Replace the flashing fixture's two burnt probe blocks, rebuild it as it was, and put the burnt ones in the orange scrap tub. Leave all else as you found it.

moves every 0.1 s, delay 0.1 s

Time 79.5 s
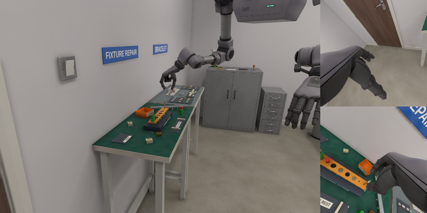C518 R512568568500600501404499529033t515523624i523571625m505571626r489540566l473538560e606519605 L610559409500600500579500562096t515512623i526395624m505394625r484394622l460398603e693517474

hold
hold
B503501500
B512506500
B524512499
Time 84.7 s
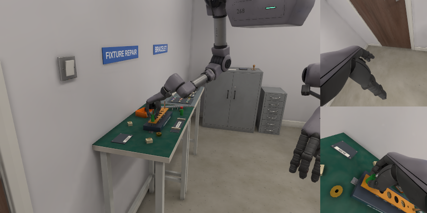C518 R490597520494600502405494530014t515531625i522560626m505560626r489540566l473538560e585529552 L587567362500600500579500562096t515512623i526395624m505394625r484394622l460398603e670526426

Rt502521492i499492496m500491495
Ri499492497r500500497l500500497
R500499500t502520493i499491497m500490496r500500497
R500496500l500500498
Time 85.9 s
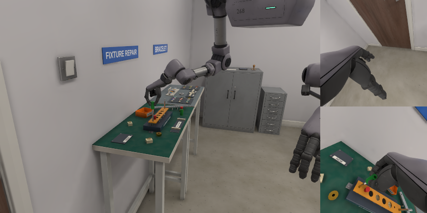C518 R490579521494600501405494529011t515533624i521559625m505560625r488542556l473539553e586527556 L587567362500600500579500562096t515512623i526395624m505394625r484394622l460398603e670526426

R489501520
R484512529
R481521535
R480528539
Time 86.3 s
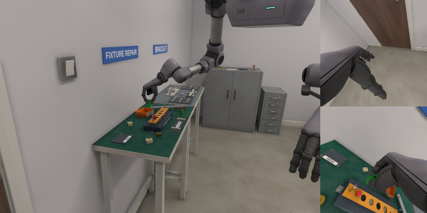C518 R486580529495600502405494529011t515533624i521559625m505559625r488543556l472540551e579523567 L587567362500600500579500562096t515512623i526395624m505394625r484394622l460398603e671526426

R480532538
R482534533
R487533525
R492534517
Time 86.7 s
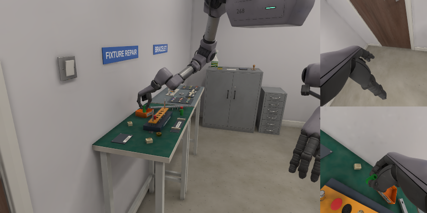C518 R476595546495600502405495529011t515533624i521559625m505559625r488543556l472540551e569518577 L587567362500600500579500562096t515512623i526395624m505394625r484394622l460398603e671526426

R496532509
R498527503
R500521500
R501514500
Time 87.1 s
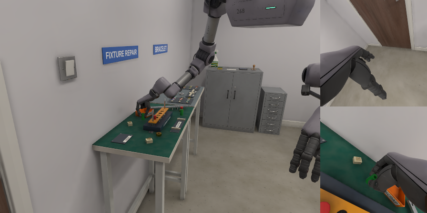C518 R475608550495600501405494530011t515533624i521559625m505559625r488543556l472540551e567522572 L587567362500600500579500562096t515512623i526395624m505394625r484394622l460398603e670526426

R500507500
hold
hold
Rt502518494m500490495
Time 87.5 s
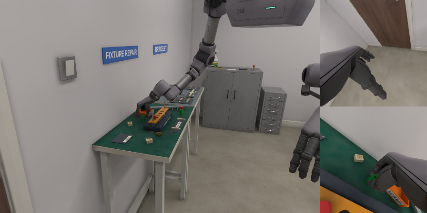C518 R475611550494600502405494529011t515533624i521558625m505559625r488543556l472540551e566523569 L587567362500600500579500562096t515512623i526395624m505394625r484394622l460398603e670526426

Rt501509498i500496499m500495498
Rt500500499i500501500m500500501
Rt500499500m500501500
Ri500501500m500501500
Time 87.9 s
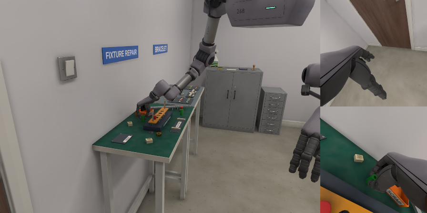C518 R475611550494600502405494529012t515532624i521559625m505559625r488543556l472540551e566523569 L587567362500600500579500562096t515512623i526395624m505394625r484394622l460398603e670526426

Ri500501500m500501499
Rt500499500i500502500m500502500
Rt500495500i501506500m500506500r500500501l500500501
Rt500490500i501509500m500510500r500499505l500499504
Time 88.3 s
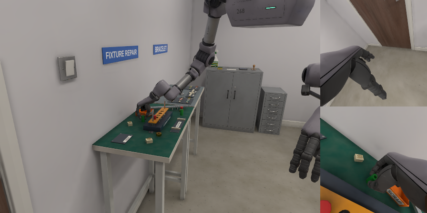C518 R475611550494600502405494530017t515530624i522561625m505562625r488543556l472540551e566523569 L587567362500600500579500562096t515512623i526395624m505394625r484394622l460398603e670526426

Rt500493500m500508500r500497506l501498505
Rt500497500m500504500r500498507l500498505
Ri500502500r500499505l500499504
Rr500500504l500500503
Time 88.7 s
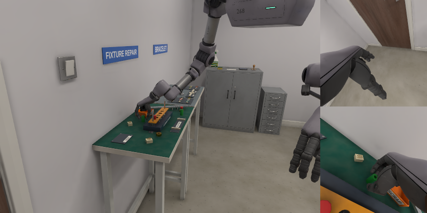C518 R475611550494600502405494530032t515523624i523570625m505571625r489540563l473538557e566523569 L587567362500600500579500562096t515512623i526395624m505394625r484394622l460398603e670526426

hold
hold
R500499500
hold
hold
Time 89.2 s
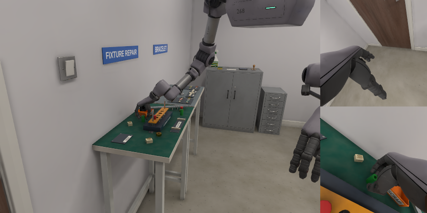C518 R475611550494600502405494530033t515523624i523570625m505571625r489540566l473538559e566523569 L587567362500600500579500562096t515512623i526395624m505394625r484394622l460398603e670526426

hold
R500496500
R500490500
R503480498501499500500
R506469493500497500500
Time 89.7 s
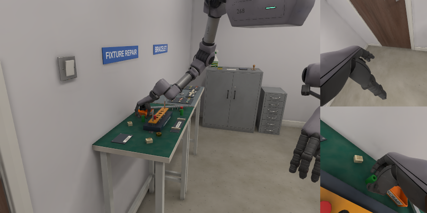C518 R475609550494600502405494530033t515523624i523570625m505571625r489540566l473538559e567523571 L587567362500600500579500562096t515512623i526395624m505394625r484394622l460398603e670526426

R512466485500494500500
R520470475500492500500
R527480467500490500500
R530491464500488500500
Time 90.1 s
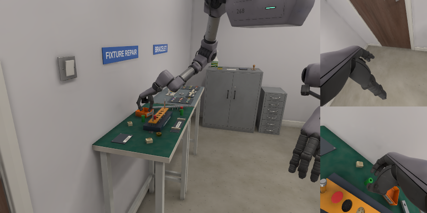C518 R480595543494600502403494522033t515523624i523570625m505571625r489540566l473538559e572518577 L587567362500600500579500562096t515512623i526395624m505394625r484394622l460398603e670526426

R526498468500489500500
R521501475500491500500
R513508483499494500500
R507517492499497500500
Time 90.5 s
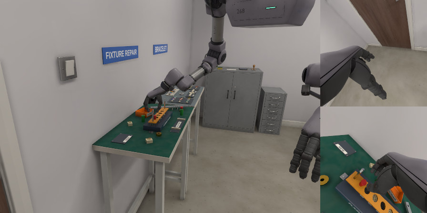C518 R491593530493600501400493506033t515523624i523570625m505571625r489540566l473538559e584521570 L587567362500600500579500562096t515512623i526395624m505394625r484394622l460398603e670526426

R502519497
R500516500
R500510500
hold
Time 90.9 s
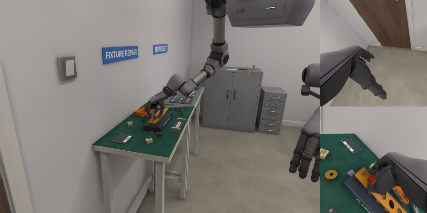C518 R493599527493600500400493503033t515523624i523570625m505571625r489540566l473538559e585523566 L587567362500600500579500562096t515512623i526395624m505394625r484394622l460398603e670526426

hold
hold
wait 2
R500500501
hold
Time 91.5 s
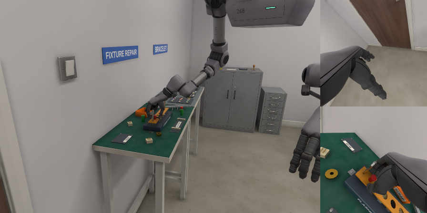C518 R493601527493600500400493504033t515523624i523570625m505571625r489540566l473538559e585523565 L587567362500600500579500562096t515512623i526395624m505394625r484394622l460398603e670526426

R500500501
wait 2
Rt500499500i500501500
Rt500503500i500497500m500496500
Rt500504500i500496500m500495500
Rm500495500
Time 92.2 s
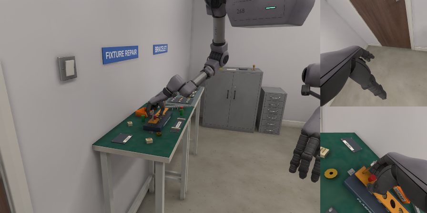C518 R493601528493600500400493504030t515524624i522569625m505569625r489540566l473538559e585523566 L587567362500600500579500562096t515512623i526395624m505394625r484394622l460398603e670526426

Rt500503500i500496500m500495500
Rt500503500i500496500m500495500
Rt500503500i500496500m500495500
Rt500503500i500496500m500495500
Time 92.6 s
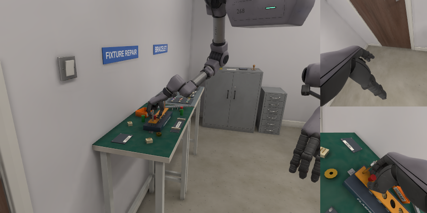C518 R493601528493600500400493504020t515528624i522564625m505562625r489540566l473538559e585523566 L587567362500600500579500562096t515512623i526395624m505394625r484394622l460398603e670526426

Rt500503500i500496500m500495500
Rt500503500i500496500m500495500
Rt500504500i500496500m500499499
Rt500504500i500495500m500500499
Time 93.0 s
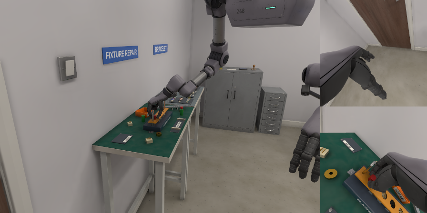C518 R493601528493600500400493504012t515531624i522560625m505558626r489540566l473538559e585523566 L587567362500600500579500562096t515512623i526395624m505394625r484394622l460398603e670526426

Rt500499500i500499500m500498499
Rt501510497i500495498m500492497r500500499l500500499
Rt502518494i499491496m500488495r500500497l500500497
R500498500t502519493i499490496
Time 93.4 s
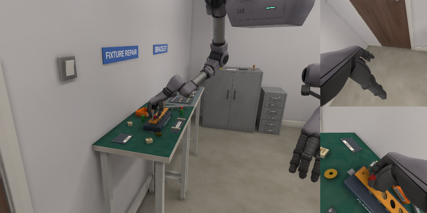C518 R493601528493600500400493504009t515533624i521558625m505557625r489540565l473538559e585523566 L587567362500600500579500562096t515512623i526395624m505394625r484394622l460398603e670526426

R500494500r500500497
R500491500t502519493i499490496m500489495r500500497l500500498
R499487500t502521492i499488495m500487494l500500498
R499480499t502523491i499486495m500486493r500500497l500500498
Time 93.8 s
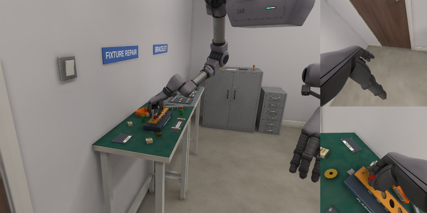C518 R493600528494600500400494504008t515535624i521558625m505556625r489540561l473538556e585523566 L587567362500600500579500562096t515512623i526395624m505394625r484394622l460398603e670526426

R500474500t503525490i499486495m500486493r500501497l500501498
R501471499l500501498
R501465496500498500500t502521492i499489496m500488495r500501498l500501498
R502467489500495500500t502517494i499491497m500491496r500501498l500501498
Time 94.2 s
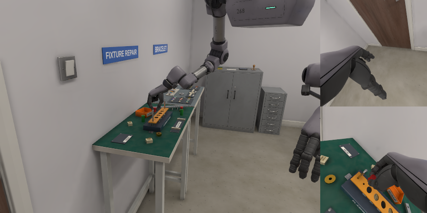C518 R493590528493600500400493503007t515534624i521557625m505555625r488541558l473539553e586520570 L587567362500600500579500562096t515512623i526395624m505394625r484394622l460398603e671526426

R504475479500490500500
R507488470500486500500r500501499l500501499
R508499464500483500500r500501499
R508512462500483500500
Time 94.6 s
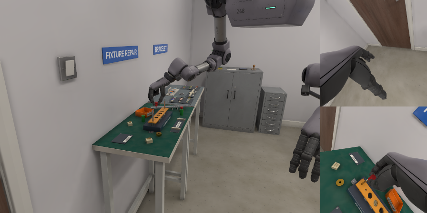C518 R495579517493600499401493486007t515534624i521558625m505556626r488542556l472540551e589520568 L587567362500600500579500562096t515512623i526395624m505394625r484394622l460398603e670526426

R508524464500483500500t501519493i499490496m500490495
R507531471500486500500t502520492i499489495m500489494
R505535480500490500500t502523491i499488495m500488494
R503536489499494499500t503525490i499487495m500487493
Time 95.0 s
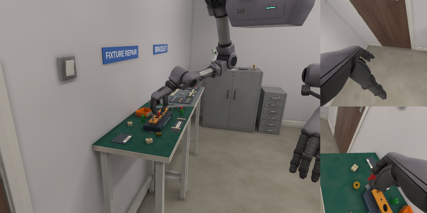C518 R498590503493600498407493464007t515534624i521557625m505555626r488543556l472540551e593526553 L587567362500600500579500562096t515512623i526395624m505394625r484394622l460398603e670526426

R502536496t503525489
R500528500
R500519500t502521492i499489496m500489494
R500510500t501516494i499490496m500490495
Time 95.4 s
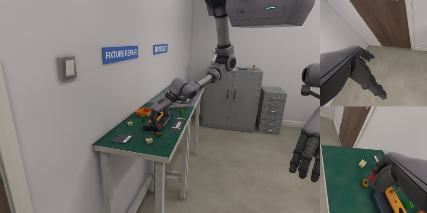C518 R499603501494600497408494461007t515535623i521558625m505556626r488543556l472540551e591528549 L587567362500600500579500562096t515512623i526395624m505394625r484394622l460398603e670526426

hold
Rt501517494
Ri499491497
hold
